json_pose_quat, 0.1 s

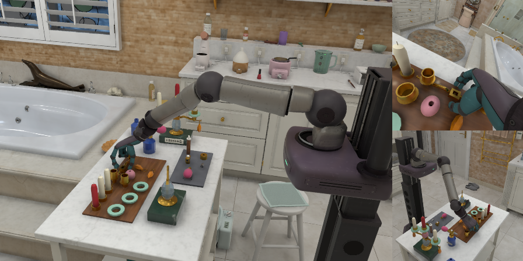R 756 -151 852, 1 26 -97, 100 -4 0, 41, tips 15 18 125, 24 74 125, 6 74 126, -10 40 66, -21 39 60. Base. Camera 311 981 1602, 12 -89 -44, -99 -15 4
{"arm": {"position": [0.756, -0.151, 0.852], "rotation": [0.090, -0.716, -0.686, -0.095], "gripper": 0.041, "thumb": [0.015, 0.018, 0.125], "index": [0.024, 0.074, 0.125], "middle": [0.006, 0.074, 0.126], "ring": [-0.010, 0.040, 0.066], "little": [-0.021, 0.039, 0.060]}, "base": [0.000, 0.000, 0.000]}

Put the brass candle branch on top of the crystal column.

{"arm": {"position": [0.756, -0.149, 0.847], "rotation": [0.090, -0.716, -0.686, -0.096], "gripper": 0.033, "thumb": [0.015, 0.021, 0.124], "index": [0.024, 0.072, 0.125], "middle": [0.006, 0.072, 0.125], "ring": [-0.010, 0.040, 0.065], "little": [-0.021, 0.040, 0.059]}}
